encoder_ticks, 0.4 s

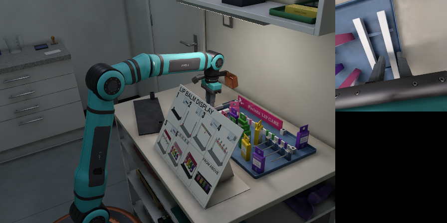R joints -2 14 88 1 83 10, 775 28 60, -9 1 -100, 15 99 0, 27. Base. Camera -135 -1032 809, 46 74 -49, 82 -56 -8
2025,2203,3054,2058,2987,2164,27,0,0,2048

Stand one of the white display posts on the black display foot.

2025,2206,3081,2058,2957,2164,27,0,0,2048
